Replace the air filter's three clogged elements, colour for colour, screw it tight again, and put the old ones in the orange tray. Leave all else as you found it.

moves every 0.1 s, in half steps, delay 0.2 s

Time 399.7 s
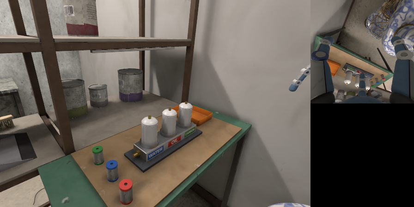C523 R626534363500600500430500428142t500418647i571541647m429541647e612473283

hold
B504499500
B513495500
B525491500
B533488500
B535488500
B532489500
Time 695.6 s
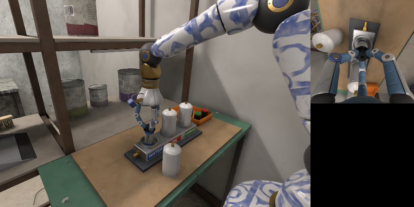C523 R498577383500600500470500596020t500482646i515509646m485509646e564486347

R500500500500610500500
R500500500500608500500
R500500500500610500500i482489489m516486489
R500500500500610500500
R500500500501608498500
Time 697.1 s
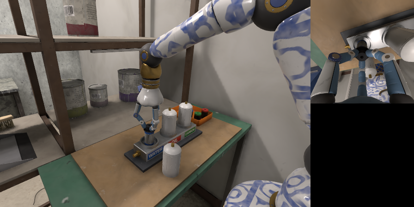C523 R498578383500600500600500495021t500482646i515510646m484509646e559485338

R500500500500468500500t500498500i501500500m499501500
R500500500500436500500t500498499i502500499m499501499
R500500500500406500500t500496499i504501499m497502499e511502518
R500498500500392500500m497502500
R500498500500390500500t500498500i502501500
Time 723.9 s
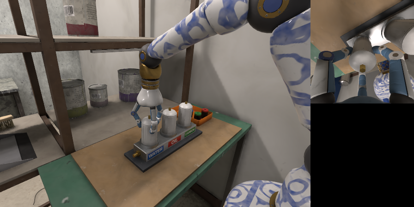C523 R498578383500600500595500469052t500466646i531517646m472518646e552486330

R500500503500530500500
R500500503499520502500t501531486i460479477m531474479e488506489
hold
Rt501531486i458482477m528471480
hold
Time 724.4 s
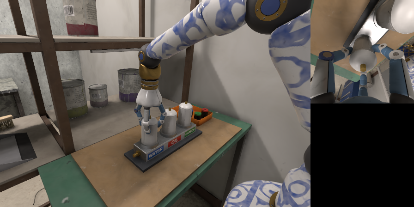C523 R498578383500600500576500435053t500466646i534514646m475520645e550487327

Rt501531486i457483476m528470479
R500500500500500500500
Rt501531486i457484477m527469479
hold
Rt501531486i457484477m527468479
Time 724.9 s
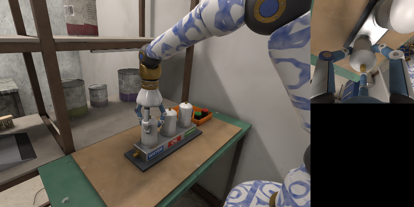C523 R498578383500600501576501435053t500466646i533514646m474520645e550487327

R500500500500500500500
hold
hold
Rt501531486i456485477m527468479
Rt501530487i458484478m527469480
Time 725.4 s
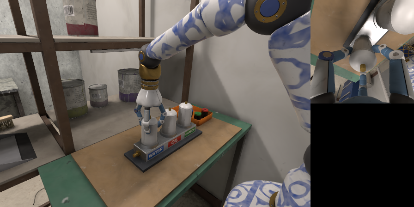C523 R498578383500600501578501437053t500466646i533515646m473519645e550487327

Rt501515495i478491493m516485493
R500500503t500499500i500499500m501500500
R500500503497504500500i501500500m499500500
Rt500499500i501501500m499500500
R500498503t500499500i501501500m498500500
R499496502t500497500i502502500m498500500
R500486500t500490500i506506500m490503500
R500474500t500487500i509508500m484505500
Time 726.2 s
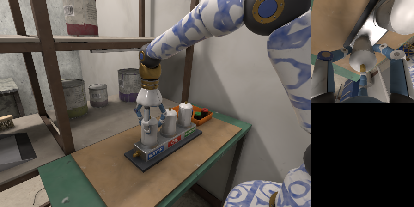C523 R498578383500600500577500436058t500464646i535516647m471522646e550487327

R502454501i507507500m487504500
R502432501
R506412495500492500500i501502500m498500500
R511402488500478500500
R525410473500456500500i500501500
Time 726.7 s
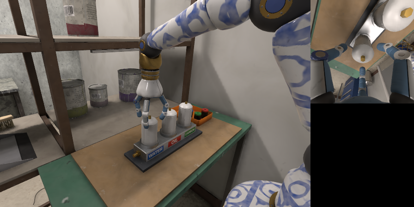C523 R498568383500600500577500436083t500451646i543524647m457526646e553485326

R541426458501434498500
R556446444501424498500
R559468439498424499500
R549482447498440499500
R534488463498462499500
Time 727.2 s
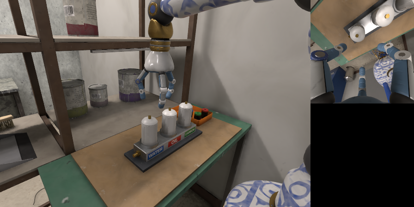C523 R506547375499600501597501475084t500450646i543525647m456525646e568477322

R520494480500480497500
hold
R501500498
hold
hold
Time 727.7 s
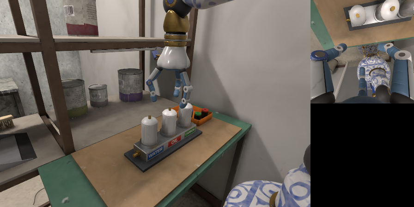C523 R514544366500600501600500508084t500450646i543525647m456525646e580474319

hold
hold
hold
hold
hold
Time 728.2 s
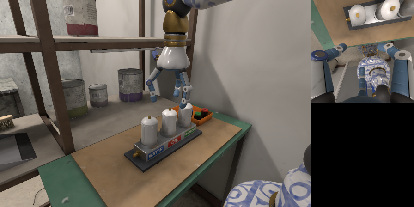C523 R514544366500600500600500507084t500450646i543525647m456525646e580474319

hold
hold
hold
hold
hold
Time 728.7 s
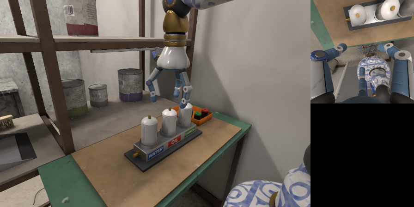C523 R514544366500600500600500507084t500450646i543525647m456525646e580474319

done
